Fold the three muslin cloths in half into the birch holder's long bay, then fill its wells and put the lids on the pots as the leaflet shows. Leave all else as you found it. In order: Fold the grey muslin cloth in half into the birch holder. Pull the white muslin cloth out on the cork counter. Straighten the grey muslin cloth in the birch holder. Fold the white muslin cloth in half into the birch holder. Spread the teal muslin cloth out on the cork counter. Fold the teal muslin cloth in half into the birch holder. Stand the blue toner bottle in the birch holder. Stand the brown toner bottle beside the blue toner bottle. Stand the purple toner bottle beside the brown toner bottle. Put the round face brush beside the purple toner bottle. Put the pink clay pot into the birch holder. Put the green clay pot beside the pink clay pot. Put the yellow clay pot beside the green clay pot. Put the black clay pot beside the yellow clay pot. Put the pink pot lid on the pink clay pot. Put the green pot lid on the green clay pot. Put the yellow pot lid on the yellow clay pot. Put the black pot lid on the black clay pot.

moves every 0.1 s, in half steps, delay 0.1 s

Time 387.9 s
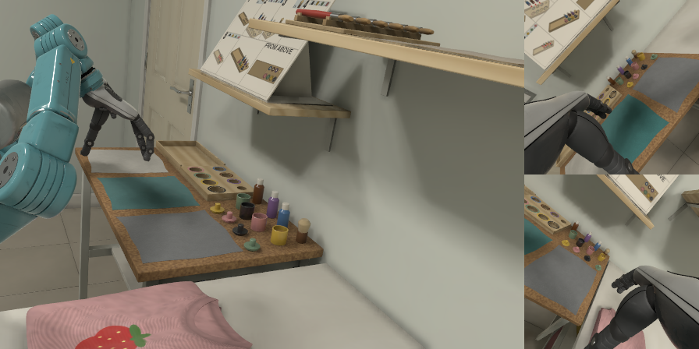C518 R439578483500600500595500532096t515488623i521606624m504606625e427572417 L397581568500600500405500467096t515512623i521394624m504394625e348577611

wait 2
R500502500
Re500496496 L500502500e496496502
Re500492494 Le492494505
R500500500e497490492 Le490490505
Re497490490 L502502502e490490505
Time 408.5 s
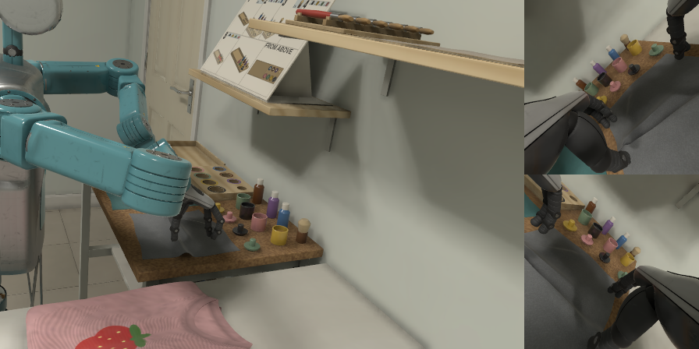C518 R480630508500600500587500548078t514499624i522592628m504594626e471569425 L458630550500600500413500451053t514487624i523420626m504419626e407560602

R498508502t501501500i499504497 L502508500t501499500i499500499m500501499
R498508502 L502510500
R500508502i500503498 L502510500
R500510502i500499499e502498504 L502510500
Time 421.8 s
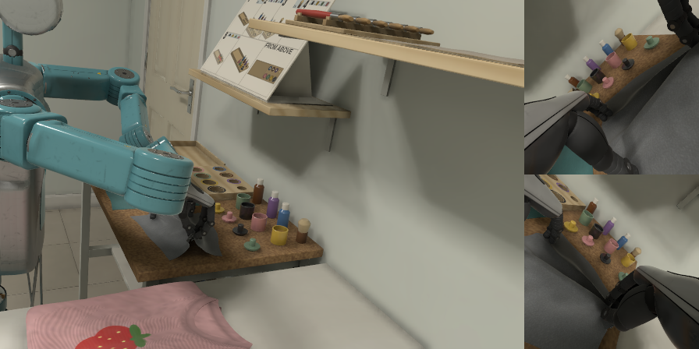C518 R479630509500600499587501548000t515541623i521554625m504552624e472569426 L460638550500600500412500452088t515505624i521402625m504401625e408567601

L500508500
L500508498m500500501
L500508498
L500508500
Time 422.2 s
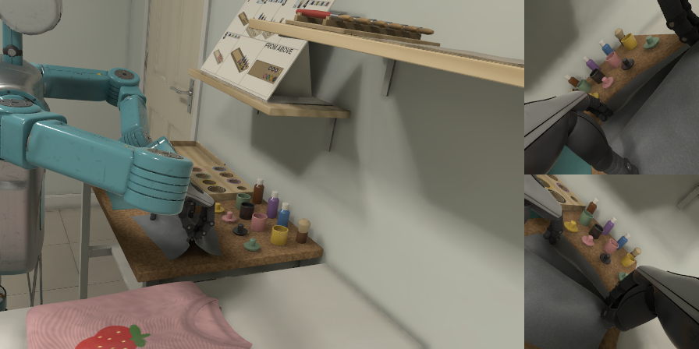C518 R479630509500600499587501548000t515541623i521554625m504552624e472569426 L460639550501600501412501452088t515505624i521402625m503402625e408567600

hold
Lt500499500m501499501
hold
hold
hold
Lt500499501m502498501
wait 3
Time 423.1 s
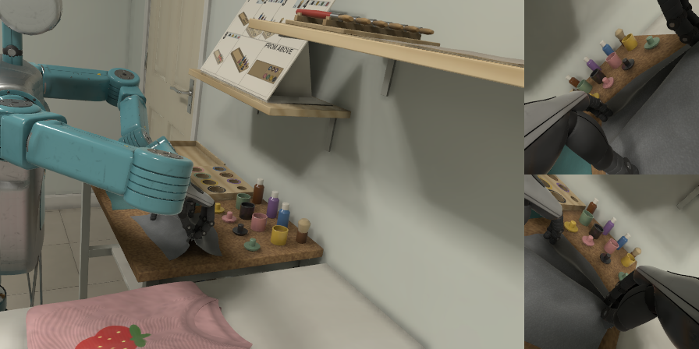C518 R479630509500600499587501548000t515541623i521554625m504552624e472569426 L460638550501600501412501452088t515505625i521402625m504402625e408567600

Li500502500m501500501
Lt500497499i500506500m500504500
L498508500i500506500m500505500
Lt500496500i500506500
L498506498t500494500i500506500m500505500
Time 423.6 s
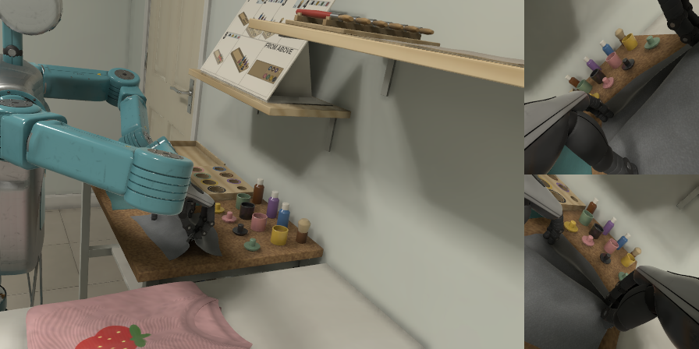C518 R479630509500600499587501548000t515541623i521554625m504552624e472569426 L460638550501600501412501452082t515503624i521408625m504403625e408567600

Lt500494500i500506500m500506500
L498508498i500506500m500501500
Lt500494500i500506500
Lt500493500i500506500
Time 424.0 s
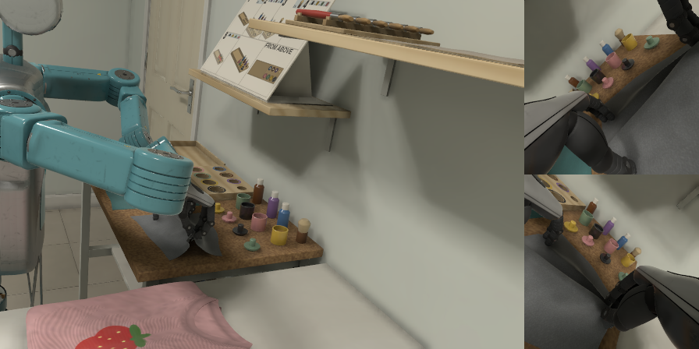C518 R479630509500600499587501548000t515541623i521554625m504552624e472569426 L460638550501600501412501452075t515498624i521414625m503403625e408567600

hold
L498510500t500493500i500505500
Lt500493501i500505501
L498508500
Lt500498500i500505500
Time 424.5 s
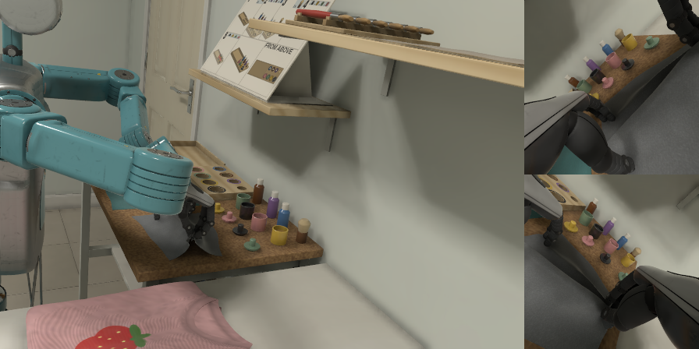C518 R479629509500600499587501548000t515541623i521554625m504552624e472569426 L460638550501600500412501452070t515495624i521416626m503403625e408568600

Lt501500500i500504500
Li500499500
Lt501492500i500503499m501504500
Lt501486500i500507500m501506501
Lt501482499i500511499m501507500
L498508500t501483499i500510499m500508500
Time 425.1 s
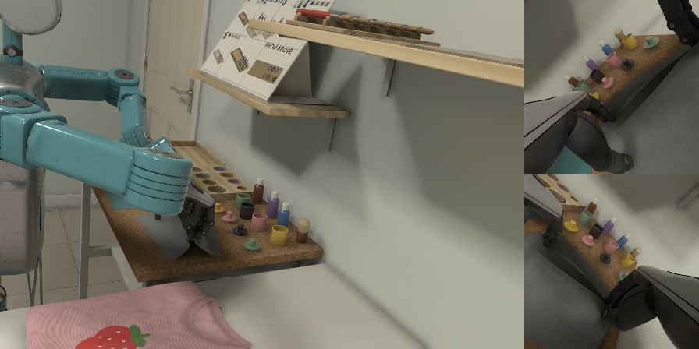C518 R479630509500600499587501548000t515541623i521554625m504552624e472569426 L460638550500600500412501452060t515488624i521421625m504405625e408567600

Lt501485498i500509499m500510500
Lt501486498i500507499m500510500
Lt501489498i500506499m500511500
Lt500492499i500506499m500511500
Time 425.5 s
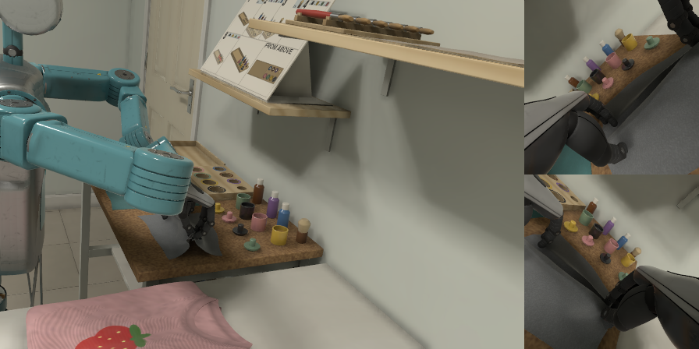C518 R479630509499600499587501548000t515541623i521554625m504552624e472569426 L461638550501600501412501452036t516472622i521432624m504410625e408567600

Lt500495499i500505499m500512499
Lt500495500i500505500m500512500
Li500504500m500511500
L496510498t500496499i500504500m500510500
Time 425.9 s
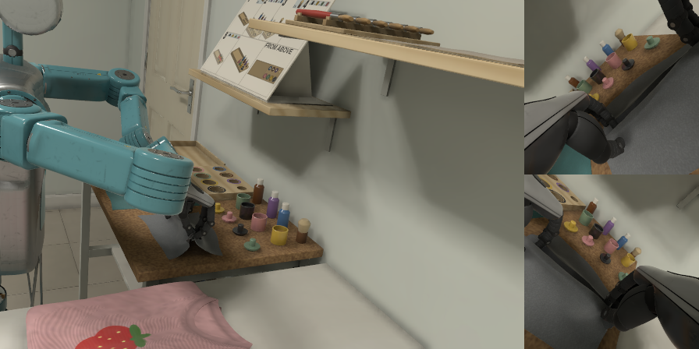C518 R479630509500600499587501548000t515541623i521554625m504552624e472569426 L461638550501600501412501452025t516467622i521437623m504416625e408568600

Lt500496499i500504499m500511499
L494510496t500496499i500504499
hold
Lt500497499i500502500m500509499
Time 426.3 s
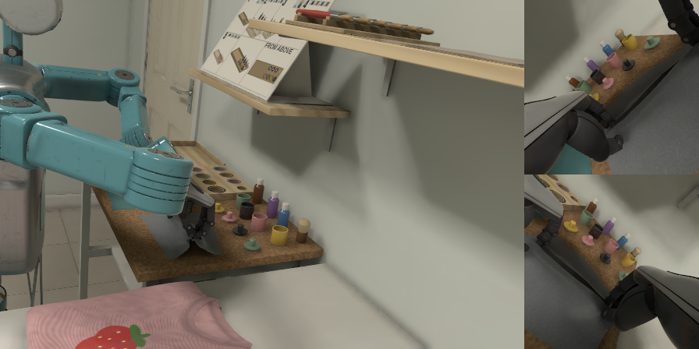C518 R479630509500600499587501548000t515541623i521554625m504552624e472569426 L461639550501600501412502452016t516462621i521442623m504420625e408568600

Li500502500m500509499
hold
Lt500498500i500502500m500508500
L494510498
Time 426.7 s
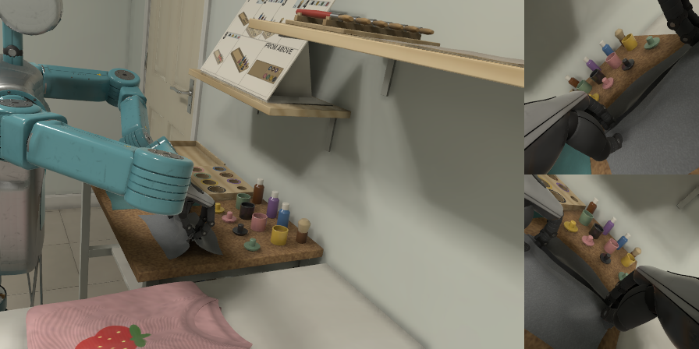C518 R479630509499600499587501548000t515541623i521554625m504552624e472569426 L461639550501600501412501452011t517460620i521444623m504425624e408568600

Lt500498500i500502500m500506500
Lt500497500i500503500m500506500
Li500503499
Lt500496499i500504499m500507499
Lm500507499
Lt500495499
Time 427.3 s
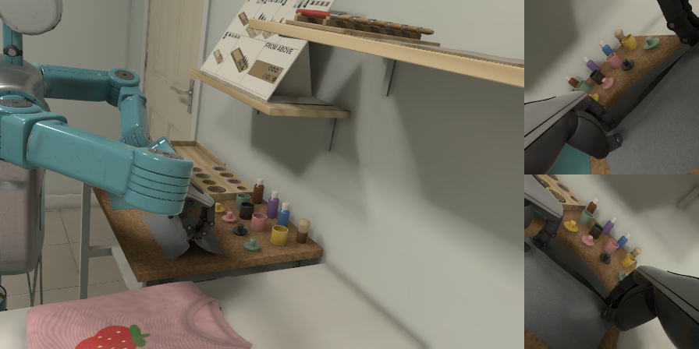C518 R479630509500600499587501548000t515541623i521554625m504552624e472569426 L461639550501600501412501452008t517459621i521444623m504429624e408568600

Li500505499m500505500
L496508498m500505500
Lt500495498i500506498
Lt500494498i499507498m500506499
L494510498
hold
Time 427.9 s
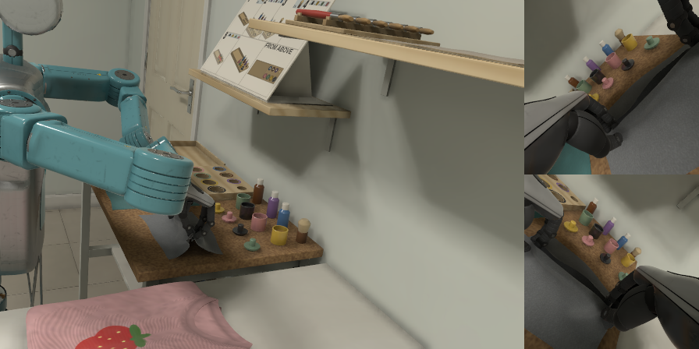C518 R479630509500600499587501548000t515541623i521554625m504552624e472569426 L461639550501600500412501452006t517459622i521444624m504432624e408568600

Lt500493498i500508498
Lm500502500
Li500509497m500502500
L496510500t500492498m500502500
Lt500492497m500502499
Li499510496
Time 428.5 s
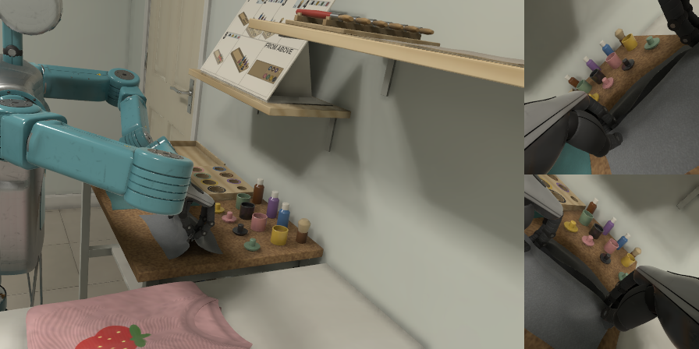C518 R479630509500600499587501548000t515541623i521554625m504552624e472569426 L460638550501600500412501452003t516458622i521444625m504436624e408568601

Lm500503500
hold
hold
hold
hold
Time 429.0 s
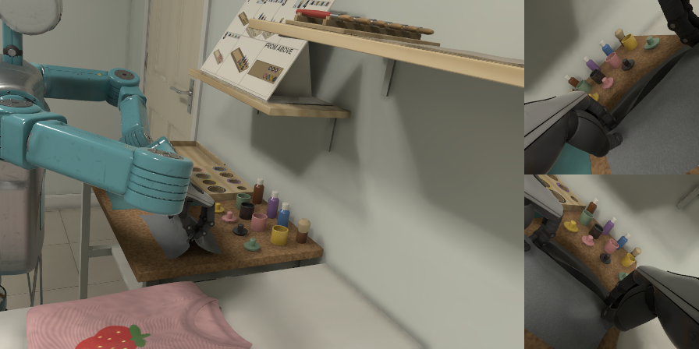C518 R479630509500600499587501548000t515541623i521554625m504552624e472569426 L460638550501600500412501452002t516458622i521444625m504438624e408568601

hold
R502498500 L496504500
R502496500 L496496500
R502492502 L496486500
R502490502 L498476500t500491497
R504486502 L498466500
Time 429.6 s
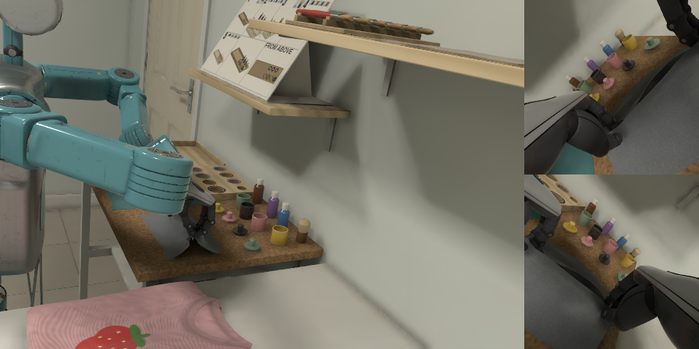C518 R480628509499600499588501548000t515541623i521554625m504552624e472568425 L460636550500600500412500452002t516458622i521444625m504439624e407567601

R504482500502502500500 L498460500
R504478500 L498456500500500502500i499511497
R504474500 L498456500e498470500
R504470502 L500458500m500501499e496468502
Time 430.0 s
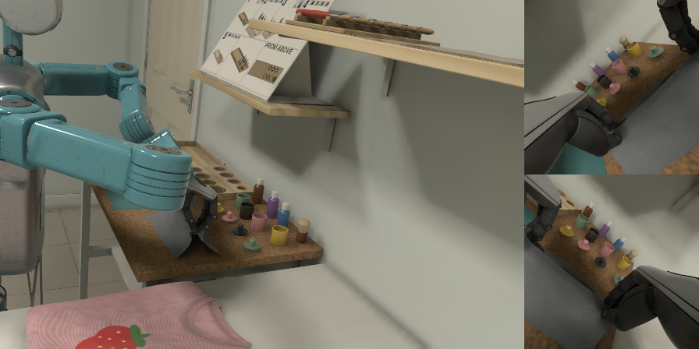C518 R481624509500600500588500548000t515541623i521554625m504552624e471567425 L459628550499600500412499452001t516458622i521445625m504439624e407563602

R502466500 L500458500t501490497i499511496
R502464500 L500456500m500502500
R502462500e498476500 L498458500
R504460500 L498458500t502489496
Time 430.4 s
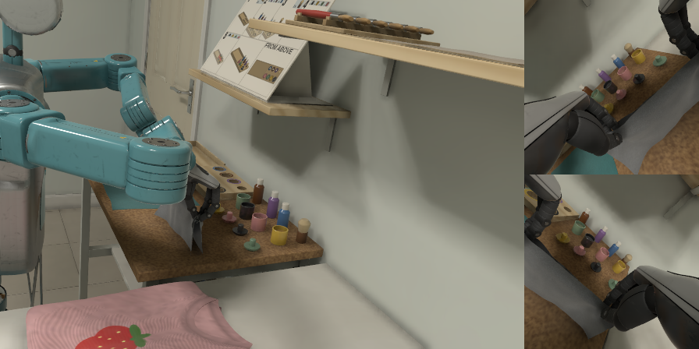C518 R481617509500600500588500548000t515541623i521554625m504552624e471564424 L459619550499600500412499452001t515458623i521445626m504440624e406557602

R502460500 L500458500i499512495
R502466500 L500464500m500502499
R502472500 L500470500
R502478500 L500476500
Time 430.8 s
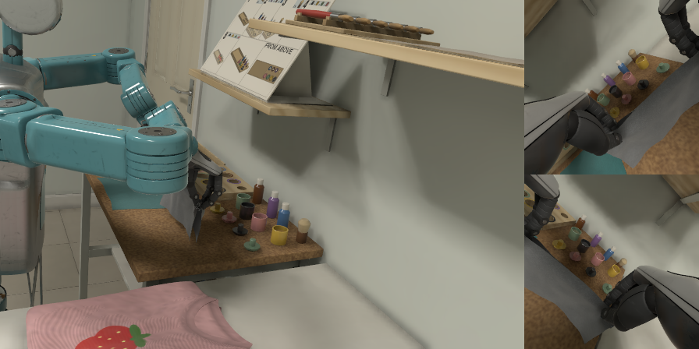C518 R482608509500600500588500548000t515541623i521554625m504552624e471559424 L459610550499600500412499452001t515458623i520445626m504440624e405551603

R500484500 L500484500
L500492500
hold
hold
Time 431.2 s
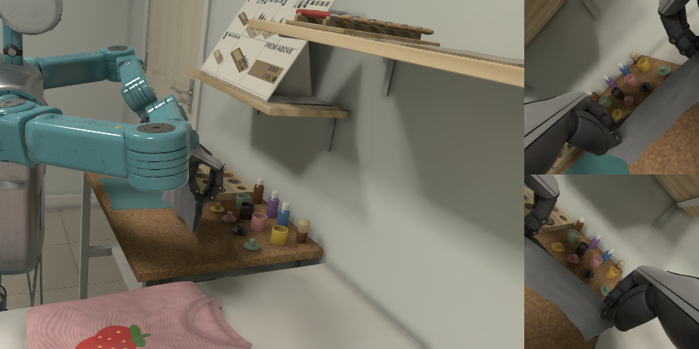C518 R482606509500600500588500548000t515541623i521554625m504552624e470558424 L459608550499600500412499452001t515458623i520445626m504440624e404550603

hold
hold
hold
hold
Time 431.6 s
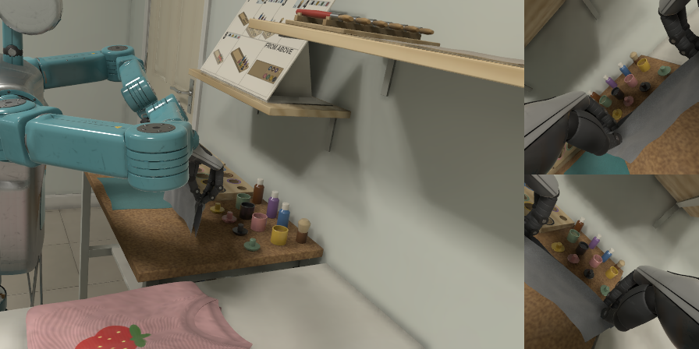C518 R482606509499600500588500548000t515541623i521554625m504552624e470558424 L459608550499600500412499452001t515458623i520445626m504440624e404550603

hold
hold
hold
hold
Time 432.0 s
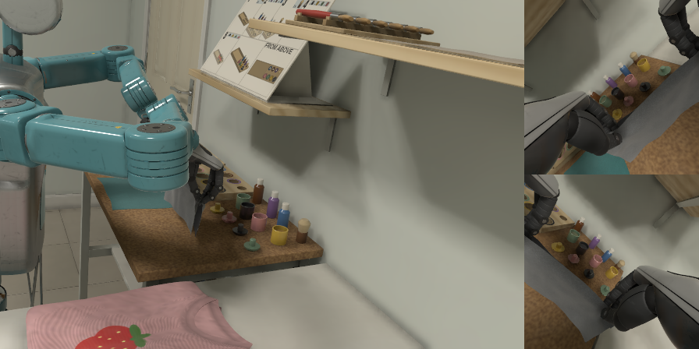C518 R482606509499600500588500548000t515541623i521554625m504552624e470558424 L459608550499600500412499452001t515458623i520445626m504440624e404550603

hold
B500501500
B500505500
B501514500
B501524500
B501533500
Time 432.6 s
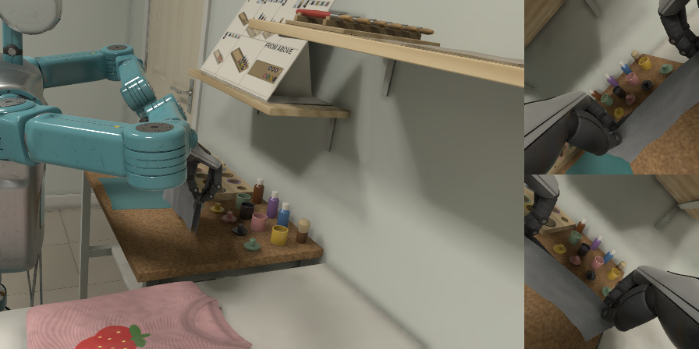C518 R480607512499600500588500548000t515541623i521554625m504552624e469558426 L457608553499600500412499452001t515458623i520445626m504440624e403550605

B502541500
B502548500
B502554500
B502559500
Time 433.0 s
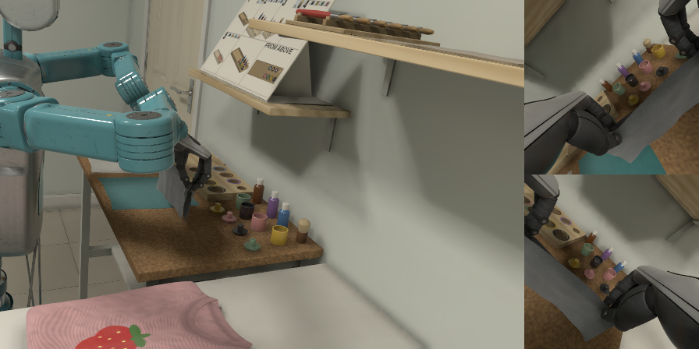C518 R471607530499600500588500548000t515541623i521554625m504552624e461558442 L449608570499600500412499452001t515458623i520445626m504440624e395550621

R500498500500500498500 B503563500
B503566500
B503568500
B503568500
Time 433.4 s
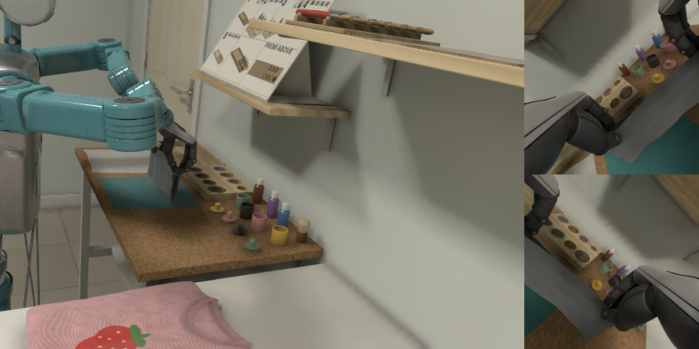C518 R459606555500600500588500548000t515541623i521554625m504552624e449558467 L436608596499600500412499452001t515458623i520445626m504440624e383550645

B503566500
B502563500
B502560500
B502555500
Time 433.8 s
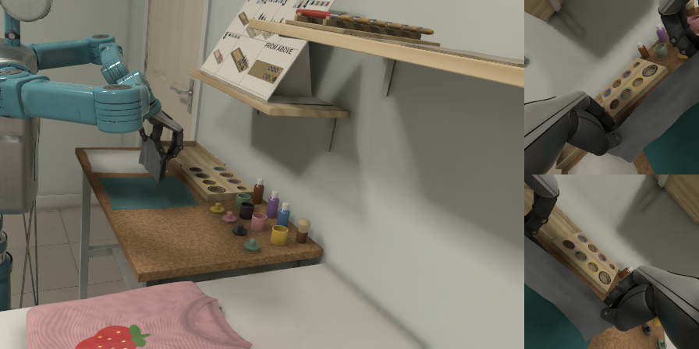C518 R446606581500600500588500548000t515541623i521554625m504552624e436558493 L423608622499600500412499452001t515458623i520445626m504440624e370550672

B502549500
B502542500
B502534499
B501526499
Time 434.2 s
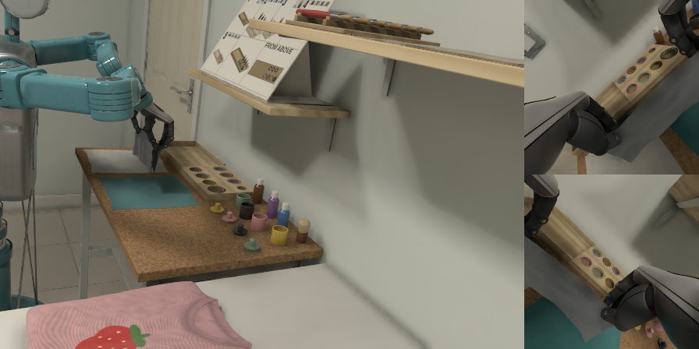C518 R436606600500600500588500548000t515541623i521554625m504552624e426558513 L413608641499600500412499452001t515458623i520445626m504440624e360550692

B501517500
B500507501
hold
hold
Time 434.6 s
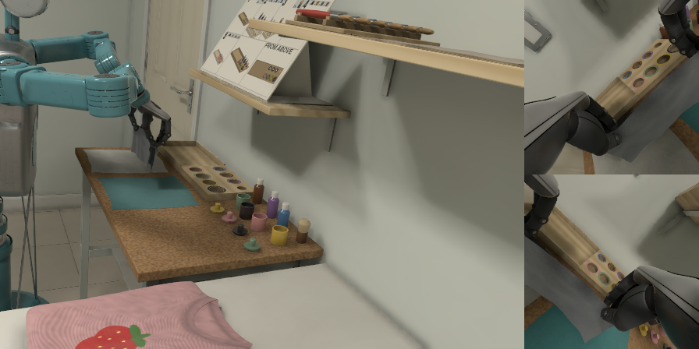C518 R434606606500600500588500548000t515541623i521554625m504552624e422558520 L411608646499600500412499452001t515458623i520445626m504440624e356550699

hold
hold
hold
hold
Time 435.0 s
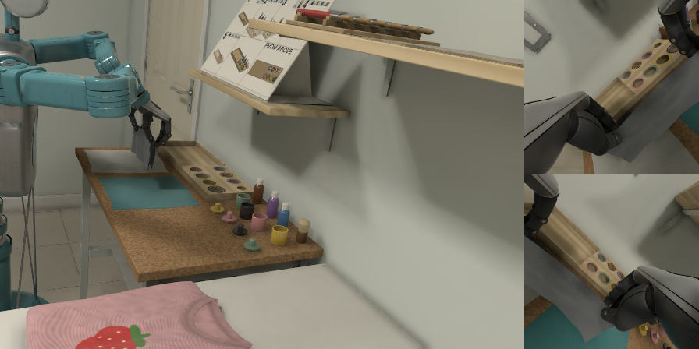C518 R434606605500600500588500548000t515541623i521554625m504552624e422558520 L411608646499600500412499452001t515458623i520445626m504440624e356550699

hold
hold
hold
hold
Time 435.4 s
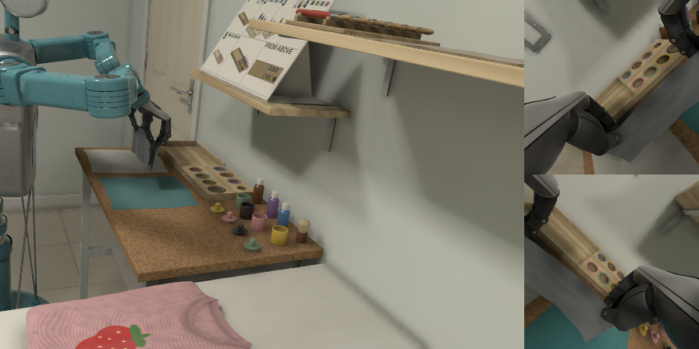C518 R434606605500600500588500548000t515541623i521554625m504552624e422558520 L411608646499600500412499452001t515458623i520445626m504440624e356550699

hold
R501500510502500498500 L503500510502500498500
R503498520502500496500 L503498520502500496500
R506496532504500494500 L504496532504500494500
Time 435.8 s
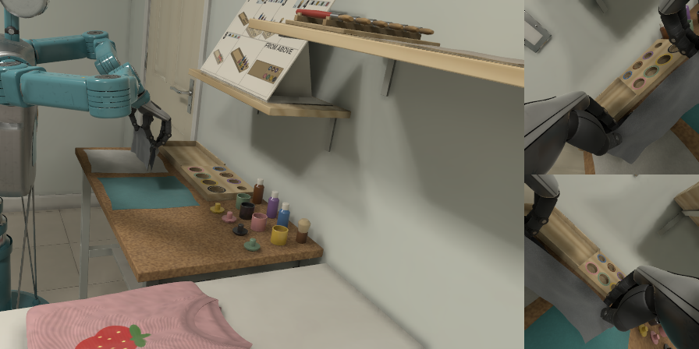C518 R434606606501600501588498548000t515541623i521554625m504552624e423558521 L411607647500600501412500452001t515458623i520445626m504440624e356550699

R507496540505500492500 L507494540503500492500
R510496551505500490500 L512494551505500488500
R510496559507500487500 L513494561507500485500
R513496565507500485500 L513494565509500485500
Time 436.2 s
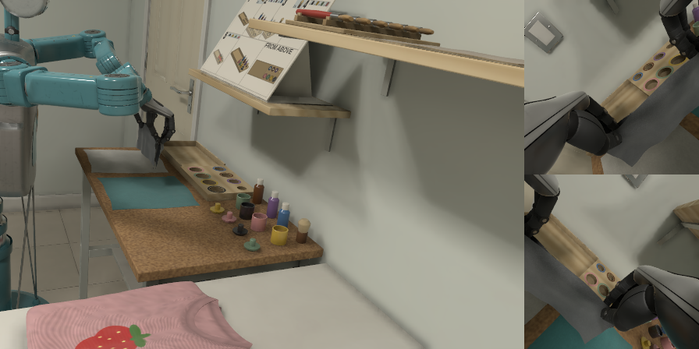C518 R436605618509599505587490547000t515541623i521554625m504552624e426558531 L414606658508600505413510452001t515458623i520445626m504440624e350551707

R513494565507500485500 L513492565507500485500
R513494563507498485500e510496557 L513492565507500485500e464496531
R513496563509498485500 L515494565507500485500
R519496563509500485500 L519494563507500485500t502489496
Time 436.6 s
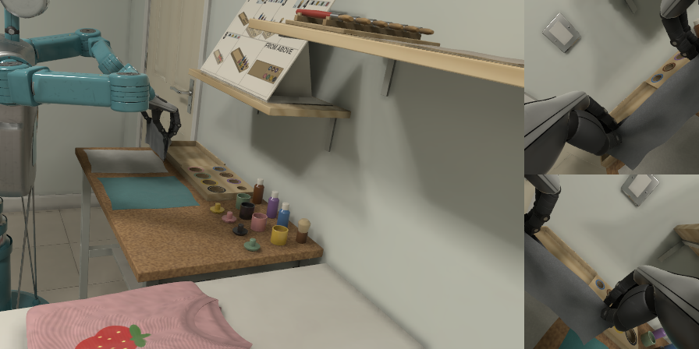C518 R439604630518598509586480547000t515541623i521554625m504552624e428558541 L416605671518598510414520453001t515458623i520445626m504440624e344551712

R523498562507500487500 L523496562507498487500
R527498560507500487500 L527498560507498487500
R530500558507500487500 L530500558507500487500
R534502556507500487500e499506542 L536500555507500487500e485510511
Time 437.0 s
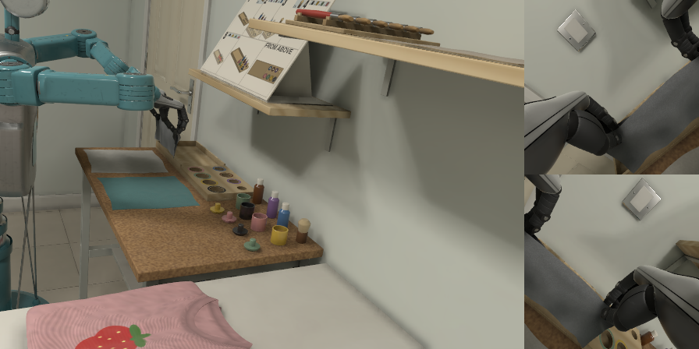C518 R444604643527595514584470546000t515541623i521554625m504552624e429559552 L422604684526595515417530454001t515458623i520445626m504440624e338552717

R538502553507498487500e497504538 L540500553507500487500e491506509
R544502551507498489500e497508536 L544504549505500488500
R548506547507500489500e497514534 L548506547505500490500
R551506542507500489500e496514532 L549506542505500492500
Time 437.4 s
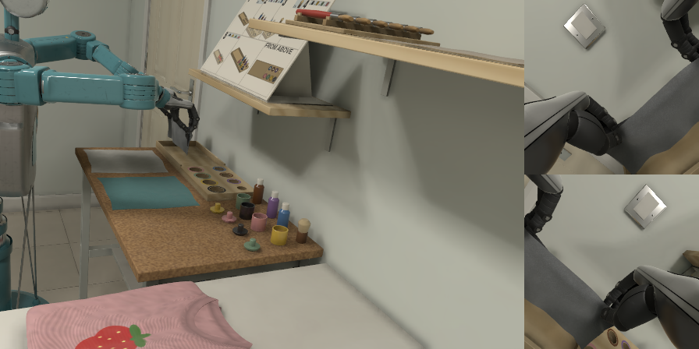C518 R453604655534592519581461545000t515541623i521554625m504552624e429561561 L431604695534592519420539455001t515458623i520445626m504440624e337555719

R551506540505500492500e494514533 L551506540505500492500
R553506538505500492500e494514533 L553506538505500490500
R553506538505500492500e492514533 L553506538503500490500
R547508533504500494500 L547508533503500492500
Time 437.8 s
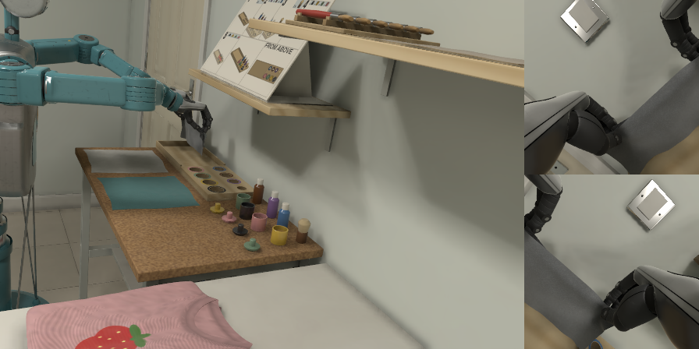C518 R464605663540589522578454543000t515541623i521554625m504552624e427564568 L442605704540589522422546457001t515458623i520445626m504440624e340558717

R538506527504500494500t501511496 L538504529504500494500
R530504520504500494500 L528504520
R521502514i499491497 L519502515502500496500
R511500507 L511502507
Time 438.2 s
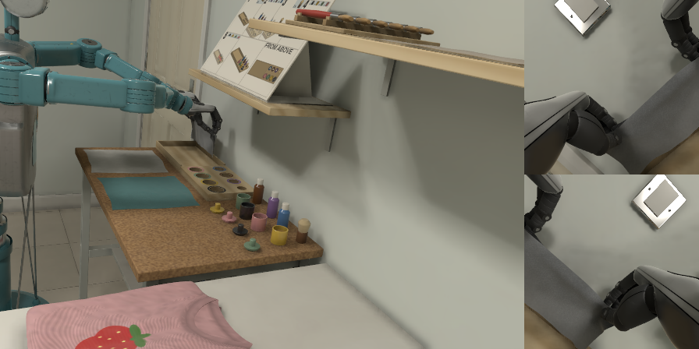C518 R472606669543587523576451542000t515541623i521554625m504552624e426567574 L449606710543587524424549458001t515458623i520445626m504440624e343561715

hold
hold
R500500500m500497499
L500500500
